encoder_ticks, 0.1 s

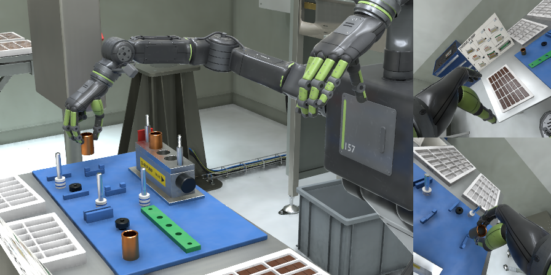R joints 120 69 -115 75 99 -59 0, 553 -483 118, 0 -1 -100, 100 8 0, 24, tips 15 25 124, 24 64 126, 7 65 126, -9 41 58, -21 40 52. L joints -3 137 47 108 122 -77 47, 371 208 343, 0 0 -100, -100 0 0, 96, tips 15 12 123, 21 -106 124, 4 -106 125, -13 -107 122, -28 -104 102. Torso joints 360. Base. Camera 1031 991 625, -46 -83 -32, -87 49 -1
3418,2831,744,2905,3173,1372,2046,24,15,25,124,24,64,126,7,65,126,-9,41,58,-21,40,52,2015,3608,2579,3274,3438,1174,2587,96,15,12,123,21,-106,124,4,-106,125,-13,-107,122,-28,-104,102,360,0,0,2048

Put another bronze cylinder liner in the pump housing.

3494,2888,756,3069,3091,1296,2194,9,16,38,121,23,57,123,6,57,123,-10,41,57,-21,40,52,2014,3609,2579,3274,3437,1175,2587,96,15,12,123,21,-106,124,4,-106,125,-13,-107,122,-28,-104,102,360,0,0,2048
